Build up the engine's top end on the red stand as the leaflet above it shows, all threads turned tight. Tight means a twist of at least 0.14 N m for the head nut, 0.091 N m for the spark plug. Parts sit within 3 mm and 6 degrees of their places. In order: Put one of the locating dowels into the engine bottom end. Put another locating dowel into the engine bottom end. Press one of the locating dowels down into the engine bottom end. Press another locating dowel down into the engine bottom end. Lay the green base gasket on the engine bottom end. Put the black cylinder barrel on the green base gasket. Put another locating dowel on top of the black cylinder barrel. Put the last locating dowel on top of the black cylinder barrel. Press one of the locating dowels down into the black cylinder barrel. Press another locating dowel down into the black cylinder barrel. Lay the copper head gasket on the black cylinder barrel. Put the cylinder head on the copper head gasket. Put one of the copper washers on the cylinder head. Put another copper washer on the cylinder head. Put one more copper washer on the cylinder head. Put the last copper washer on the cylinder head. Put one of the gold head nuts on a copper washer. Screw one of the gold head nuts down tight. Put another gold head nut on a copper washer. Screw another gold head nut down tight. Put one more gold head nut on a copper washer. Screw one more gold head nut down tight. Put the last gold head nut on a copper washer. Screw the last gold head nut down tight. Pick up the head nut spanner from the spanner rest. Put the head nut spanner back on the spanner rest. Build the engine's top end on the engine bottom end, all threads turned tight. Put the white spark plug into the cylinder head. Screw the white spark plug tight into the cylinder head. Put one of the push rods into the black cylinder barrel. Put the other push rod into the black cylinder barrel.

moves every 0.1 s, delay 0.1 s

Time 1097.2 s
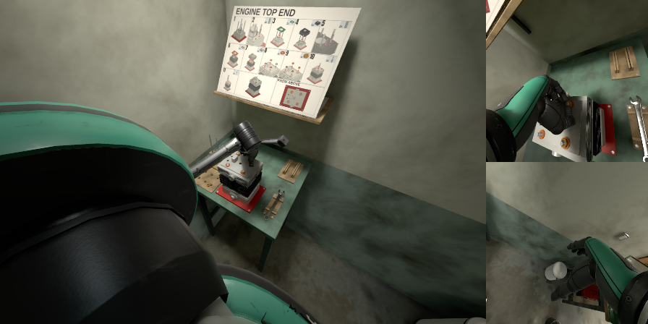C545 R644536223501600500568499573096t515488623i521606624m504606625r487607622l472604602e601550154 L506614363500600500494500400005t517469606i518443608m506457574r490459566l478461560e433594302 E543545

Lt501493498i501505497l501500497
Lt501496499i501504498m500500497r500500497
L500500500500506500500t500496499i501506498m500500497r500500497l501500497
L500500500500517500500i501506497m500500497r500500497
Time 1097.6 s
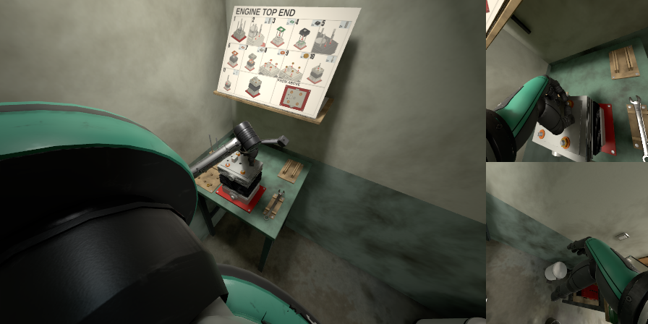C545 R644536223501600500568499573096t515488623i521606624m504606625r487607622l472604602e601550154 L506614363499600500494500400002t518467606i519442608m506457571r490460563l479461557e433594302 E543545

L500501501500531500500t500496498m500500497r500500497l500500498
L500501501500545500500i501507497m500500497r500500497l500500498
L501501501500553500500t501496498m500500497l500499498
L501501500500557500500i501506497m500500497r500499497l500499498
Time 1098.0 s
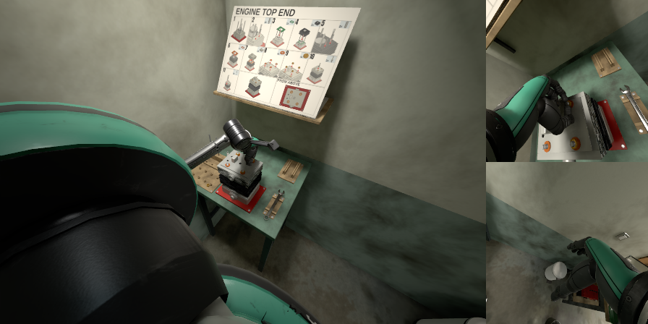C545 R644536223501600500568499573096t515488623i521606624m504606625r487607622l472604602e601550154 L507614363499600499456499410002t517466606i518442608m506457567r490460560l479461554e424588303 E543545

L501501500500557500500m500500497e484471518
L501501500500557499500
L501501500499557499500m500499499r499499499l500499499e510484525
L501501500499557499500
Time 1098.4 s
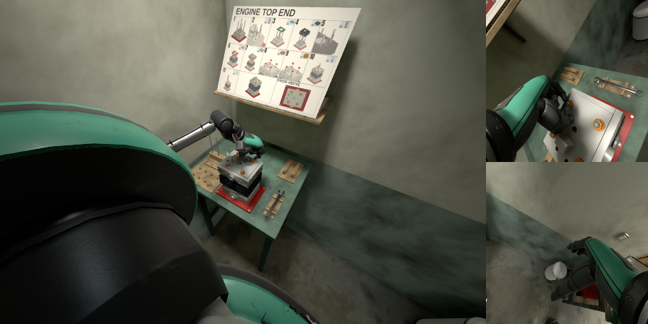C545 R644537223501600500568499573096t515488623i521606624m504606625r487607622l472604602e601550154 L507614363498600500405498469001t517466606i518442608m506456563r490459557l479460552e417576310 E543545

L501501500500551499500
L501501499500541499500i501507496r500499499l500499499
L500500499500527500500
hold
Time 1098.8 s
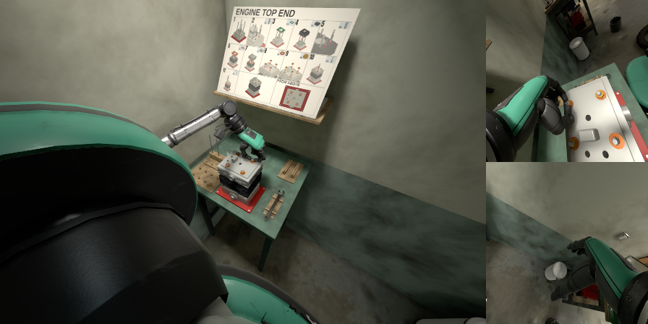C545 R644537223501600500568499573096t515488623i521606624m504606625r487607622l472604602e601550154 L508615363500600500408500538002t518466606i518442608m506456563r490458556l478459551e426574320 E543545

L499500500500503500500
hold
hold
hold
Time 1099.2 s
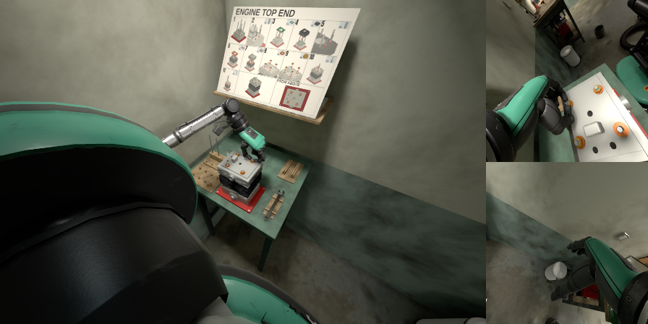C545 R644537223501600500568499573096t515488623i521606624m504606625r487607622l472604602e601550154 L508615363500600500412500548002t518466606i518442608m506456563r490457556l478458551e429574322 E543545

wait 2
Lt500498499i501504498
Lt500501500i500501500
Li500499500
Lt500502500i500498500
Lt500503500i500498500
Lt500503500i499497500
Li499496499
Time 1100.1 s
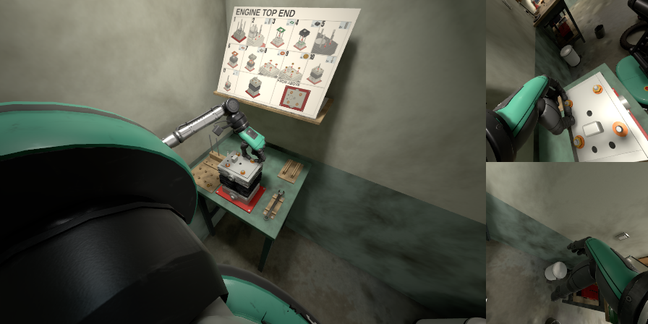C545 R644537223501600500568499573096t515488623i521606624m504606625r487607622l472604602e601550154 L508615363499600500412500548006t517469605i518439608m506456563r490457556l478458551e429574322 E543545

Lt500501500
Li500498500m500501505r500500503l500502504
Lt500501501m500500506r500501504l500501503
L500500500500494500500m500500506r500502507l501502506
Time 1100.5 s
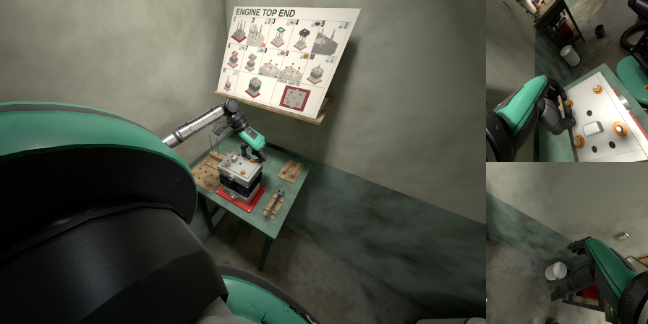C545 R644537223501600500568499573096t515488623i521606624m504606625r487607622l472604602e601550154 L508615363499600500412500548009t517470606i518436608m506456566r490458558l478459553e429574322 E543545

L500500500500483500500m500500506r500501504l501500503
L499500500500469500500r500500503l500500503
L498500500500456500500m500500503r500500502l500500502e471500478
L498500500500447500500r500500502
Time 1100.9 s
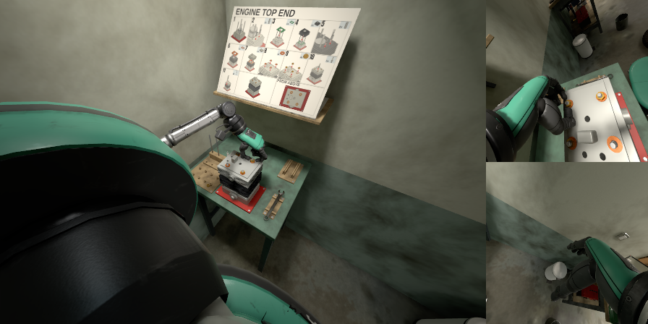C545 R644537223501600500568499573096t515488623i521606624m504606625r487607622l472604602e601550154 L508615363499600500402499519010t517471606i518436608m506456573r490459563l478460557e424574319 E543545

L498500499500444500500m500500501r500500502e479506475
L499499499500443500500l501500501
L499500499500443500500r500501501e504524480
L500499500501443500500r500501501
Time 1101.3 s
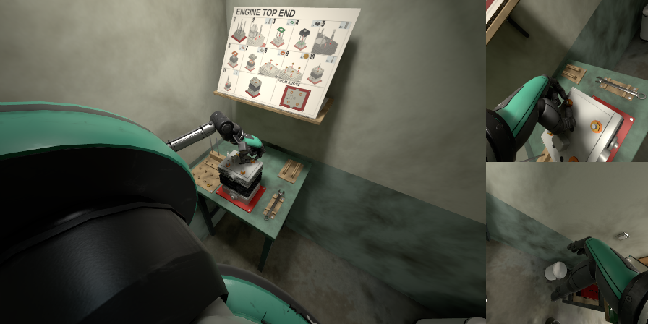C545 R644537223501600500568499573096t515488623i521606624m504606625r487607622l472604602e601550154 L507615363499600499417498444010t517471606i518435608m506456574r490459565l479460559e415576309 E543545

L500500499501443500500
L500499499501448501500l500501501
L500499499500459501500
L500499499500474501500t500495500i500505500
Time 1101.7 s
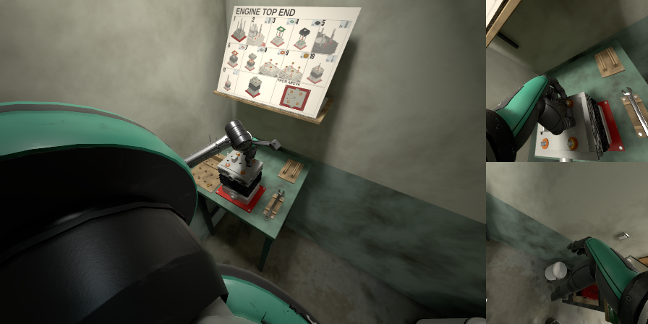C545 R644536223501600500568499573096t515488623i521606624m504606625r487607622l472604602e601550154 L506614363500600500478500403010t517471606i518435608m506456574r490460566l479461560e424587305 E543545

L500500500500488501500
Li501505500
Lt500501500i501505500
Lt500503500i501505500
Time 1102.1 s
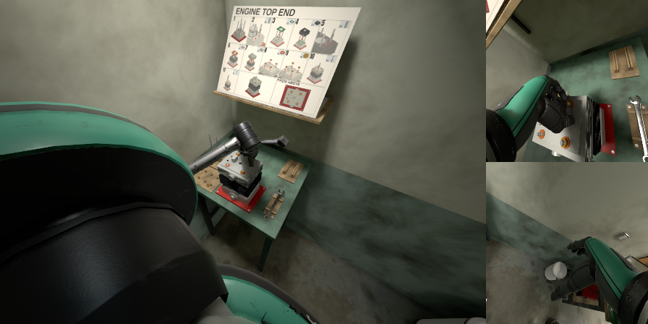C545 R644536223501600500568499573096t515488623i521606624m504606625r487607622l472604602e601550154 L506614363499600500494500400003t517467607i518441608m506456574r490460566l479461560e430591305 E543545

Lt500501499i500501499
Lt500498499i500502498m500500499r500500499l500499499
Lt501495498i501504497m500500497r500500497l501500497
L500500499500506500500t501495498i501505497l501500497
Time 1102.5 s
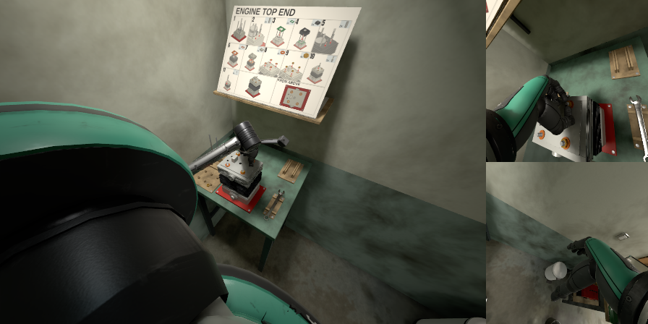C545 R644536223501600500568499573096t515488623i521606624m504606625r487607622l472604602e601550154 L506614363499600500494499400003t517468606i519443608m506456573r490460566l478461559e431591305 E543545

L500500500500516500500t501495498i501506497m500500497r500500497l501499497
L500500500500531500500m500500497r500500497l501500497
L501501501500545500500m500500497r500500497l500500498
L501501501500553500500i501507497m500500497r500500497l500500498
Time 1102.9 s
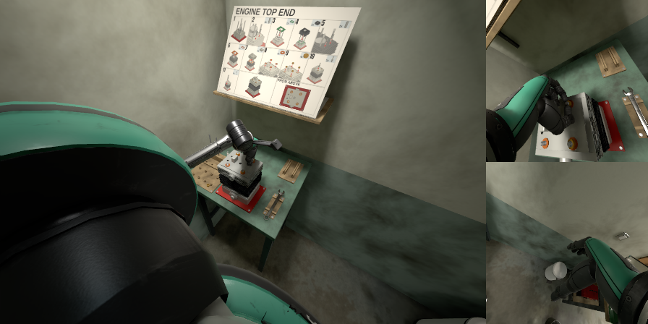C545 R644536223501600500568499573096t515488623i521606624m504606625r487607622l472604602e601550154 L506614363499600500464499407002t518466606i519442608m506456569r490460561l479461555e425588305 E543545

L501501500499556500500m500500497r500500497l500500498
L501501500499557500500m500500497l500499498e485469517
L501501500499557499500m500500497r500499498l500499498
L501501500500557499500
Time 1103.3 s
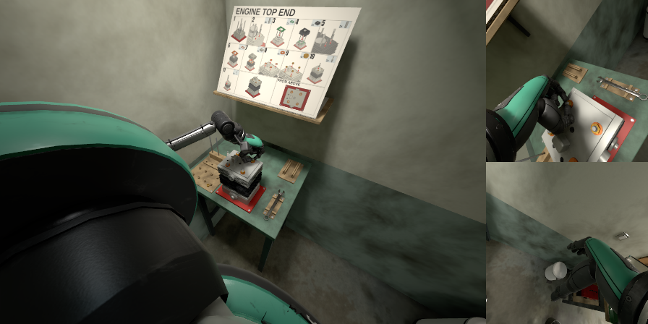C545 R644536223501600500568499573096t515488623i521606624m504606625r487607622l472604602e601550154 L507615363498600499408498460002t518466606i518442608m507456565r490460558l479460553e415575310 E543545

L501501500500557499500m500499498l500499499e524497524
L501500500500551499500t500496498r499499499
L501500499499541499500
L500500499499527500500
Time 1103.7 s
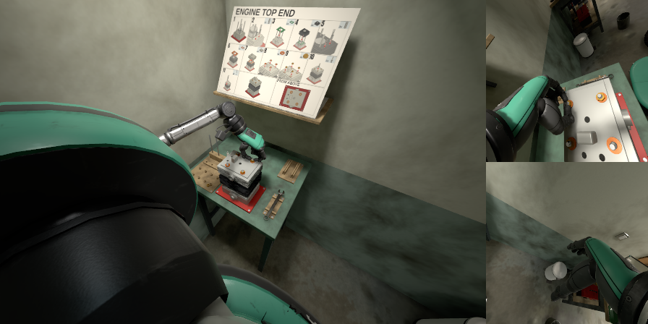C545 R644537223501600500568499573096t515488623i521606624m504606625r487607622l472604602e601550154 L508615363499600500405499532002t518466606i518442608m507455563r490459557l478459551e422572319 E543545

L500500500500513500500t500497499r500498499l500499499
L499500500t500499500i501505498
Lm500500501r500499501l501500501
Lt500498499i501505497m500500502
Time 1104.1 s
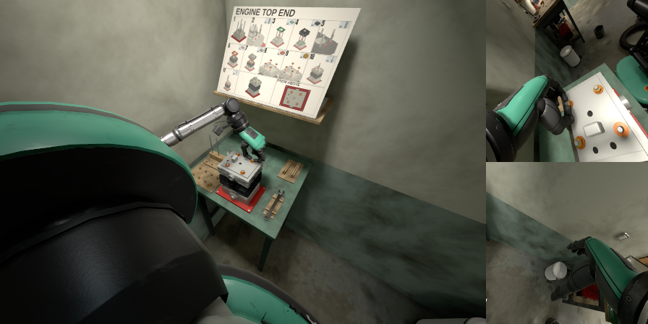C545 R644537223501600500568499573096t515488623i521606624m504606625r487607622l472604602e601550154 L508614363500600500413500549002t517466606i518442608m507455563r490457556l478458551e428572323 E543545

Lm500500501
Lt500497498i501506496r500500499
Lt500496498i501507496m500500499l500500499
hold
Lm500500499r500499499
Lt501496498
Lt501498499i501504498
Lt499500500i500501500r500501500
Lt500501500i500499500
Lt500502500i500498500
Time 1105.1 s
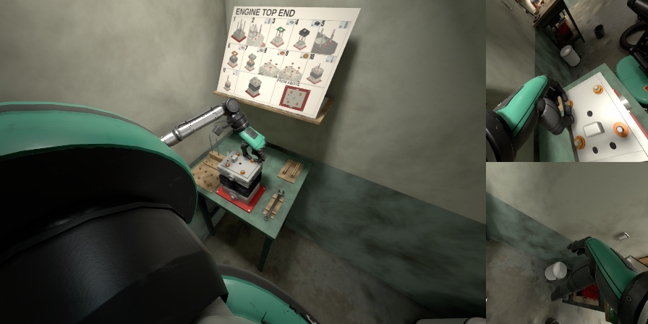C545 R644537223501600500568499573096t515488623i521606624m504606625r487607622l472604602e601550154 L508615363499600500412500548002t517466606i518442608m507455563r490458556l478458551e428572323 E543545

Lt500503501i500498500
Lt500503500i500497500
Lt500503500i499496500
hold
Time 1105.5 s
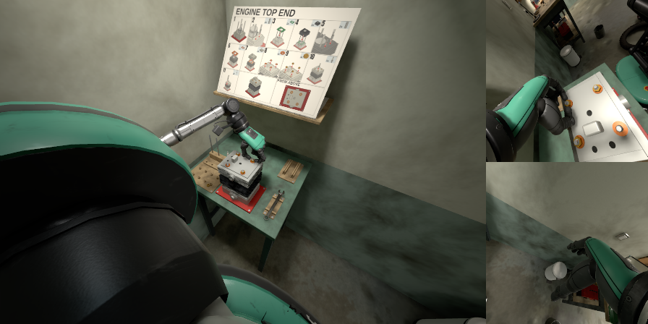C545 R644537223501600500568499573096t515488623i521606624m504606625r487607622l472604602e601550154 L508615363499600500412500548007t517469606i518438608m507455563r490458556l478458551e428572322 E543545

Li499498499m500501505r500501504l500501504
Lm500502507l500501503
L500500500500494500500m500501507r500501507l501502506
L500500500500483500500m500500506
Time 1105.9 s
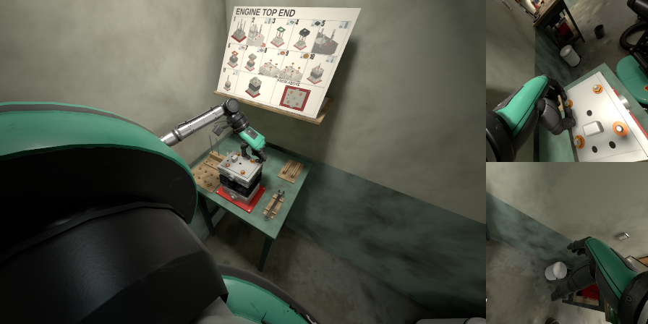C545 R644537223501600500568499573096t515488623i521606624m504606625r487607622l472604602e601550154 L508615363499600500412500548009t517471606i518436607m507457569r490459560l478460554e428572323 E543545

L499500500500469500500r500501504l500500503
L498500501500455500500r500500502l500500502
L497500500500447500500r500500502e469494478
L498499499500444500500m500500501
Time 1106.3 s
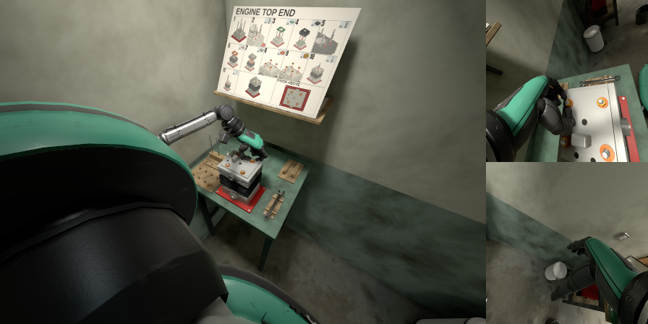C545 R644537223501600500568499573096t515488623i521606624m504606625r487607622l472604602e601550154 L507615363499600500400499500010t517471606i518435607m507457573r490460565l479461559e419571318 E543545

L499499499500443500500e489511479
L500499499501443500500
L500500499501443500500
L500500499501443500500
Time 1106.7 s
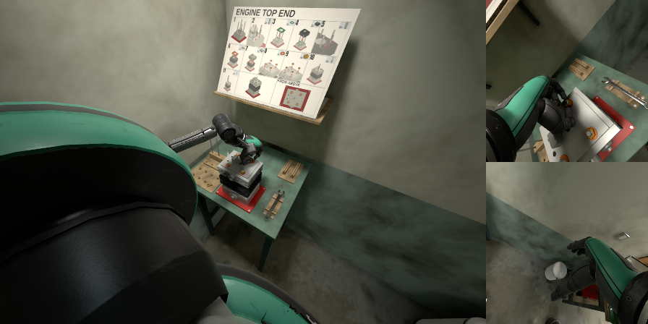C545 R644537223501600500568499573096t515488623i521606624m504606625r487607622l472604602e601550154 L507615363499600499430499429010t517471606i518435607m507457574r490460566l479461559e414574309 E543545

L499499500500448500500
L500499500500459501500
L500500499500473501500t500495500i500505500
hold
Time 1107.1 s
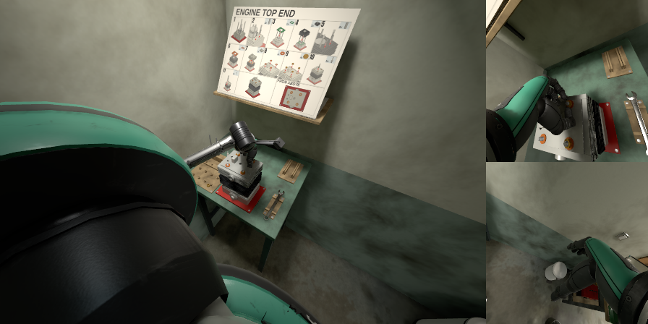C545 R644537223501600500568499573096t515488623i521606624m504606625r487607622l472604602e601550154 L506615363500600499488499401009t517471606i518436607m507457574r490460566l479461559e425586307 E543545

Li501505500
L500500500t501500500i501505500
Lt501503500i501505500
Lt500501500i500500499
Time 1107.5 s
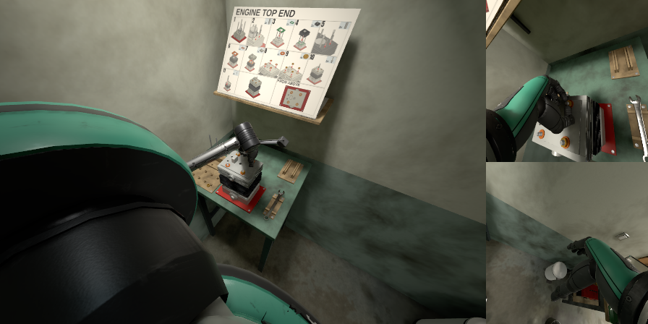C545 R644537223501600500568499573096t515488623i521606624m504606625r487607622l472604602e601550154 L506615363499600500494500400003t518467606i519442608m507457574r490460566l479461559e428588307 E543545

Lt500498499i500502498m500500499r500500498l500500499
Lt500495498i500504497m500500497r500500497l500500497
L500499499500505500500l501500497
L500500500500516500500t500495498i501506498m500500497r500500497
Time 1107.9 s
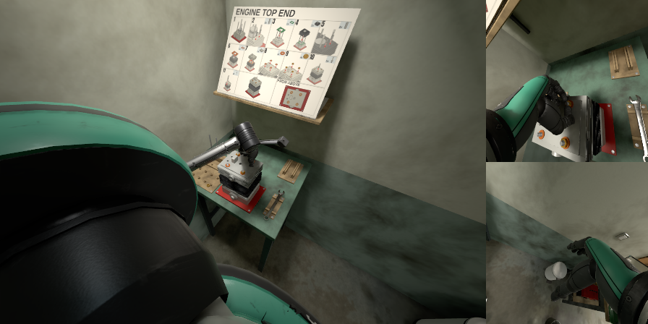C545 R644537223501600500568499573096t515488623i521606624m504606625r487607622l472604602e601550154 L506615363499600499493499400002t518467606i518442607m507457572r490460564l479461557e428588307 E543545

L500500501500531500500m500500497r500500497l501499498
L500501501500545500500t501495498m500500497r500500497l500500498
L500501501500554500500m500500497r500500497l500500498
L501501500500557500500m500500497r500500497l500500498
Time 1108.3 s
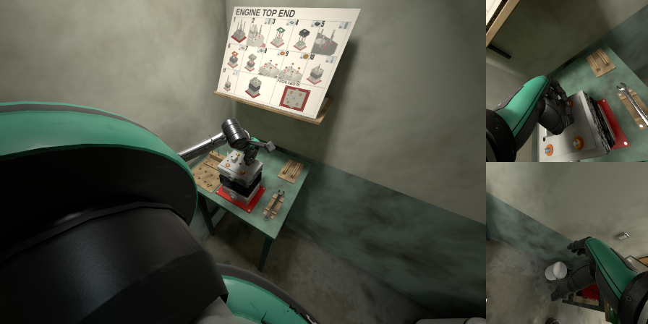C545 R644537223501600500568499573096t515488623i521606624m504606625r487607622l472604602e601550154 L507615363498600499447499415001t517466606i518442608m507457568r490460560l479460555e419581308 E543545

L501501500500557499500m500500497l500499498e487468516
L501501500499557499500
L501501500499556499500m500499497r499499498l500499499e514492520
L501501500500557499500
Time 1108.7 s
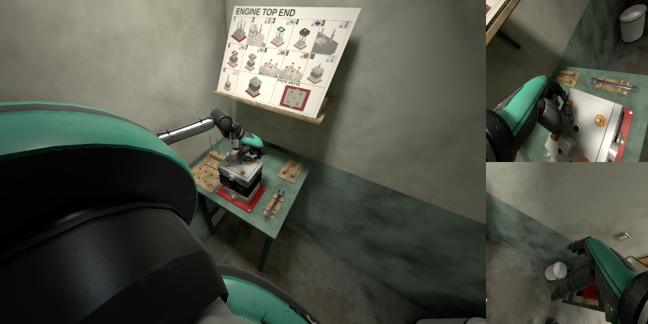C545 R644537223501600500568499573096t515488623i521606624m504606625r487607622l472604602e601550154 L507615363498600499402498479001t517466606i518442608m507457565r490460558l479460552e413568314 E543545

L501500500500552499500
L501500499500541499500i502507496m500499499r500498499l500499499
L500500499500526500500
L499500499500512500500
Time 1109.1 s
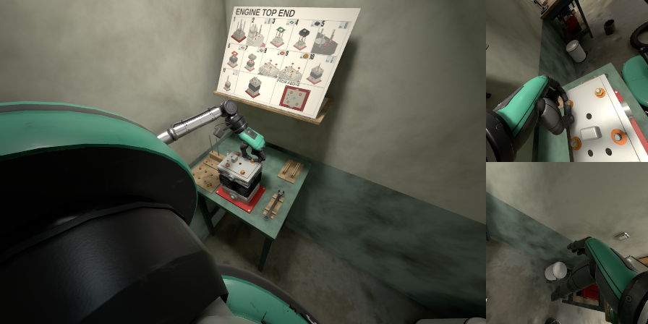C545 R644537223501600500568499573096t515488623i521606624m504606625r487607622l472604602e601550154 L508615363500600500410500543002t517466606i519442608m507455563r490458556l478458551e424570322 E543545

L499500500t500497499i500506497
Lt501498499
L499500500t501497499
L499500500500500500500i501507496
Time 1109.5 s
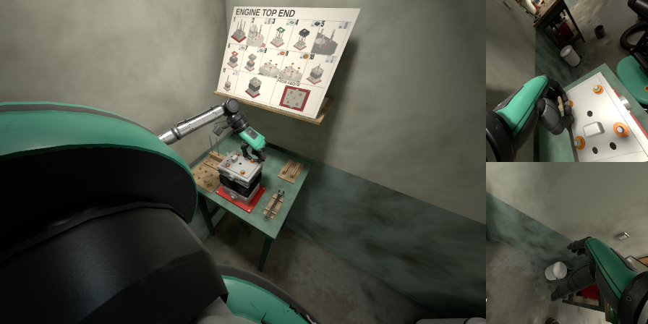C545 R644537223501600500568499573096t515488623i521606624m504606625r487607622l472604602e601550154 L508615363500600500412500548002t517466606i518442608m507455563r490457556l478458551e427570323 E543545

Lt501496498
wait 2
Lt501497499i501505497
Lt500499500i500502499
Lt500501500i500499500
Lt500502500
Lt500503500i500498500
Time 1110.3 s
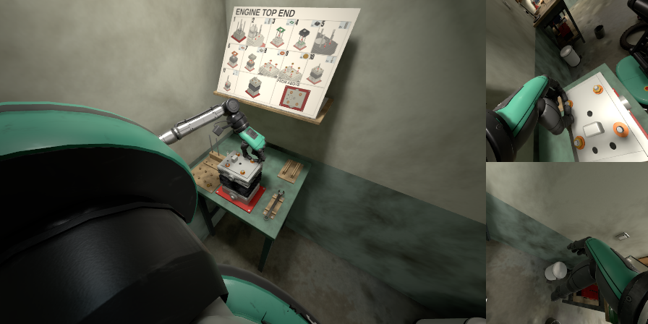C545 R644537223501600500568499573096t515488623i521606624m504606625r487607622l472604602e601550154 L508615363500600500412500548003t517466606i518442608m507455563r490457556l478458551e427570323 E543545

Lt500503500i500498500
Lt500504500i499496500
Lt500502500i499496500
Lm500501503r500501502l500501502
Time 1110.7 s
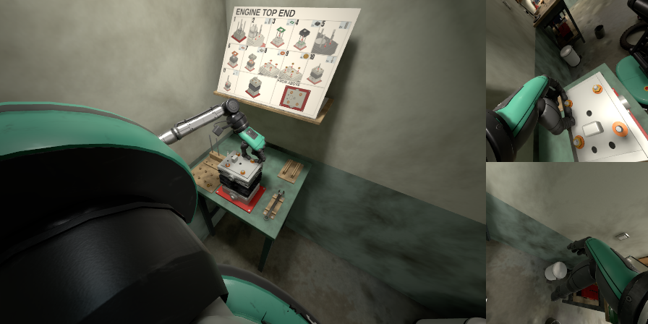C545 R644537223501600500568499573096t515488623i521606624m504606625r487607622l472604602e601550154 L508615363500600500412500548008t517470606i518439608m507455563r490457556l478458551e427570323 E543545

Lm500502507r500501504l501502503
Lm500502507r500503505l501502506
Lm500500506r500501506l500501504
Lm499499505
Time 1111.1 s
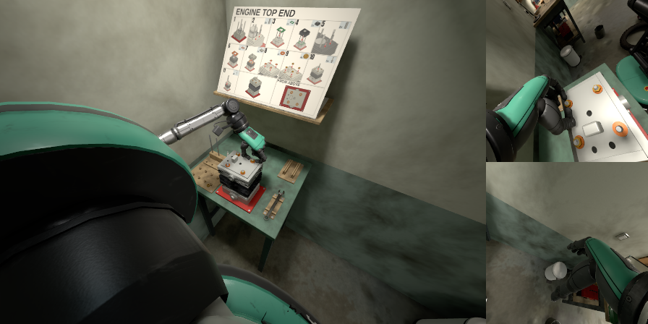C545 R644537223501600500568499573096t515488623i521606624m504606625r487607622l472604602e601550154 L508615363500600500412500548010t517471606i517436608m507457569r490459560l479460555e427570323 E543545

Lr500499503l500500502
Lm500500502r500500502
L500500500500499500500r500500502
L500500500500493500500m500500501l501500501
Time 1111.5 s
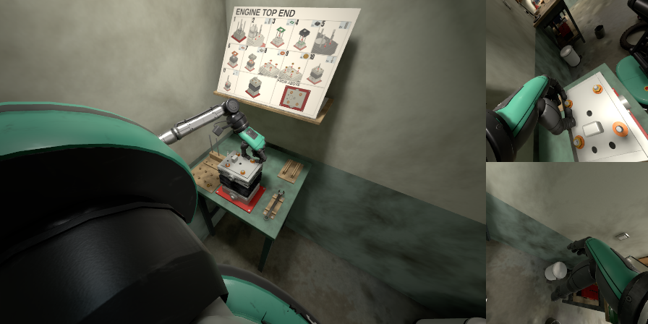C545 R644537223501600500568499573096t515488623i521606624m504606625r487607622l472604602e601550154 L508615363500600500412500548010t517471606i517435608m506456574r490460565l478460558e427570323 E543545

L499500501500485500500
L499500500500475500500
L499500500500467500500l500500501
L499500500500464500500
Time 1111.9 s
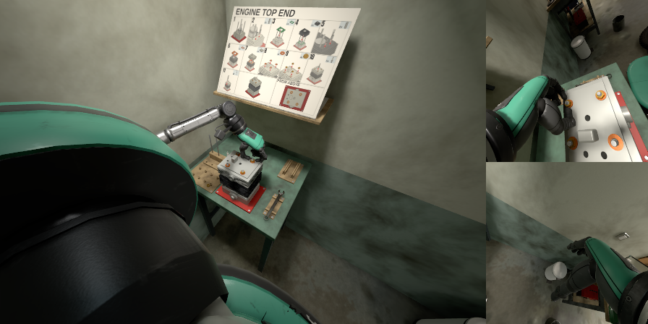C545 R644537223501600500568499573096t515488623i521606624m504606625r487607622l472604602e601550154 L508615363499600500403499524010t517471606i517435608m506457574r490459566l479460559e422569321 E543545

L499499500500464500500
L499499500500470500500
L500499500500478499500
L500500500500488500500
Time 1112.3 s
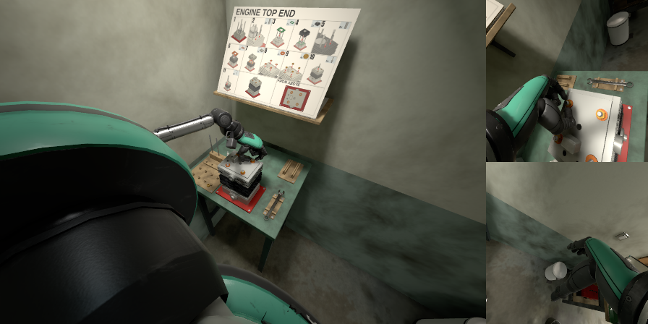C545 R644537223501600500568499573096t515488623i521606624m504606625r487607622l472604602e601550154 L507615363499600500402499478010t517471606i517435608m506457574r490459566l479460560e413565317 E543545

L500500500500496500500
hold
hold
Le501505498
